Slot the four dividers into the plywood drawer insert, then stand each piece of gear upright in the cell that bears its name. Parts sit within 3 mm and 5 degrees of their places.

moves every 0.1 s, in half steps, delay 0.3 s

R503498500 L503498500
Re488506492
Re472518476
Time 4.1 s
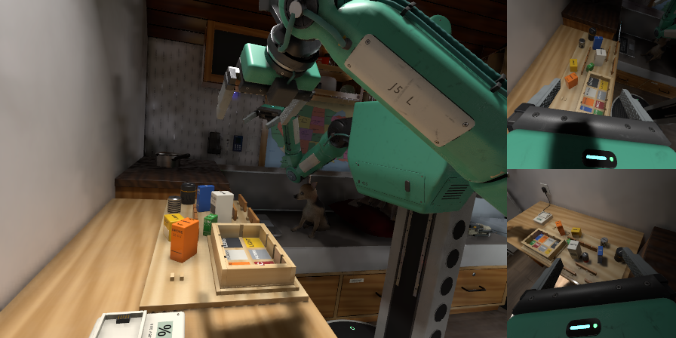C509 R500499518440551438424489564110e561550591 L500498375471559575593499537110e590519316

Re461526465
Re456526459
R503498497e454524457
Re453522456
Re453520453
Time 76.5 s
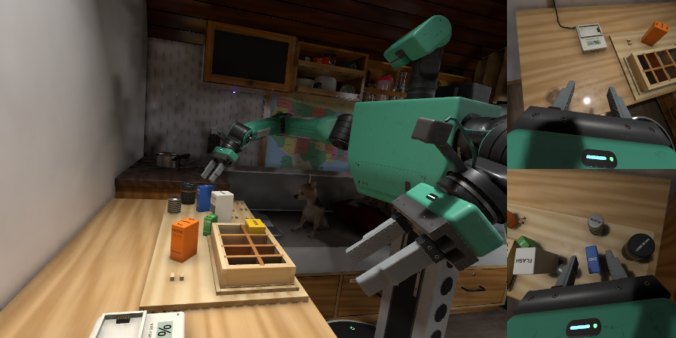C509 R462553493453580462438500578051e533494594 L536541328431571512517500599060e626576339

R495548494501500502500
R497532497
R502514499
hold
hold
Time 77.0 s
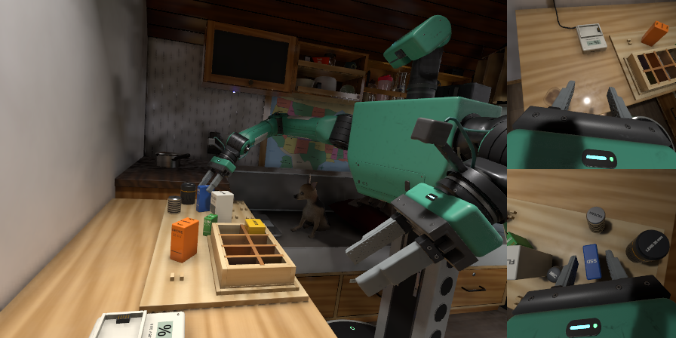C509 R461564492453580462437500578051e529494592 L535541328431571512517500599060e626576339

R503498500500500500462
hold
hold
hold
hold
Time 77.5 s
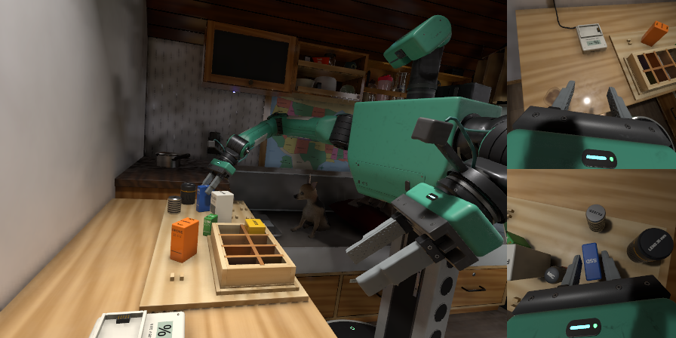C509 R461565492453580462437500578026e529494591 L536541328431571512517500599060e626576339

hold
R503466495
R507432486500502500500
R515414464500504500500
R522412445500506500500
R527416432500506500500
R530426423500508500500
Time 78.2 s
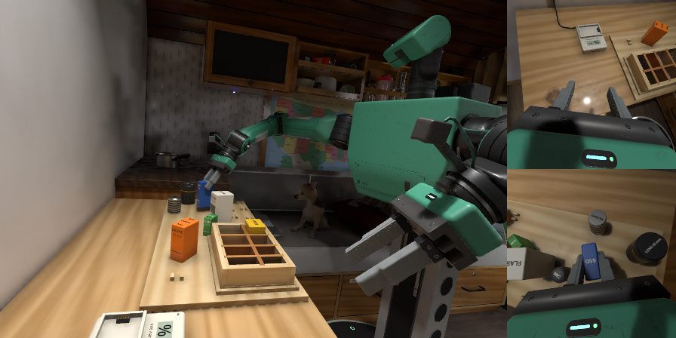C509 R461558490453580463438500578024e529494592 L535541328431571512517500599060e626576339

R534436415500510500500e438450432
R536450411500510500500e436450423
R538468404498510501500e435454408
R540486400498510501500e435458396
R540500400500510500500e437466386
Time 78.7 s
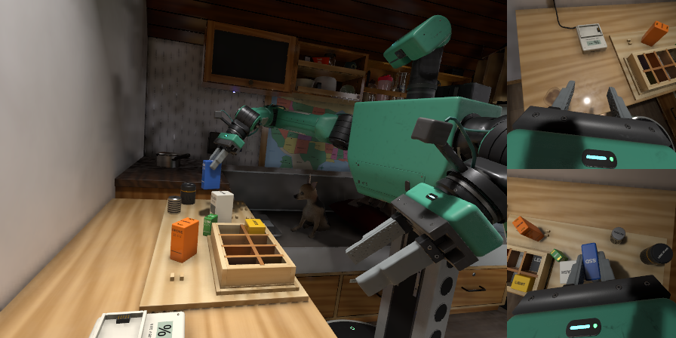C509 R468537472451580466444500583024e517484580 L535541328431571512517500599060e626576339

R540508400500510500500e442476376
R538514401498510501500e451484372
R538518401498512501500e459488368
R539518403500512500500e468492366
R541518402500510500500e477498368
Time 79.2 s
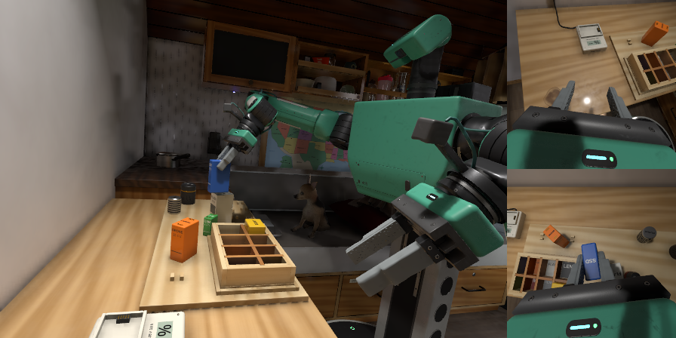C509 R478534444447580472452499588024e500474551 L536541328431571512517500599060e626576339

R539520403498510501500e486506369
R541520404498510501500e496510369
R539520406500510500500e504512375
R538520404500510500500e510518377
R539518403499510498500e519520381
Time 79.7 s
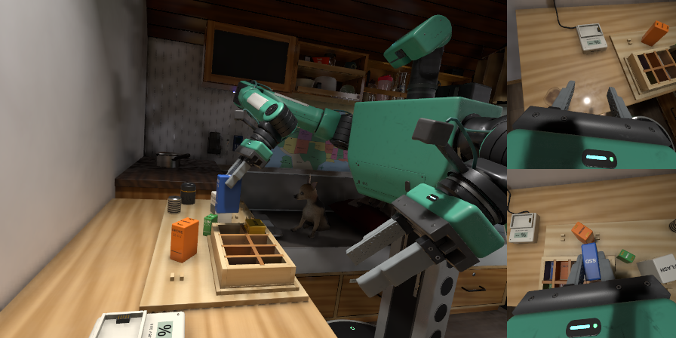C509 R488540417444580478462499593024e492472515 L536541328431571512517500599060e626576339

R539520409499510498500e525522389
R530526426498508501500
R522528448498506501500
R511518475
hold
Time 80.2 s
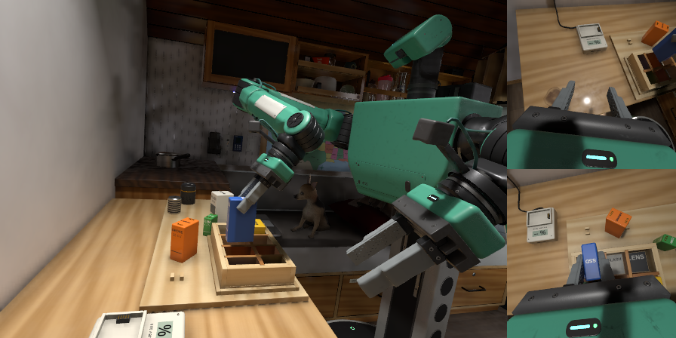C509 R498547390442580484472499596024e496476481 L536541328431571512517500599060e626576339

hold
hold
hold
hold
hold
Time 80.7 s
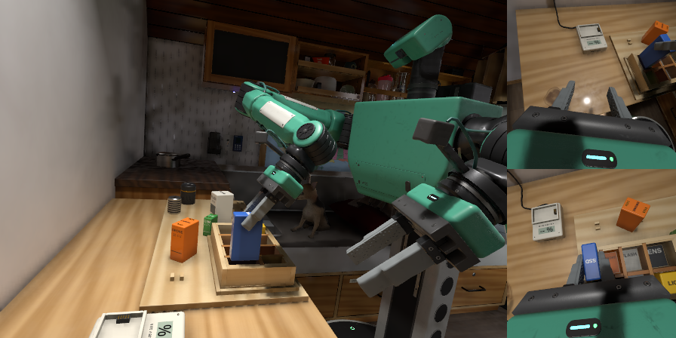C509 R501551382441580485475499597024e498480472 L536541328431571512517500599060e626576339

R501498504
hold
hold
hold
R501500504501502502500
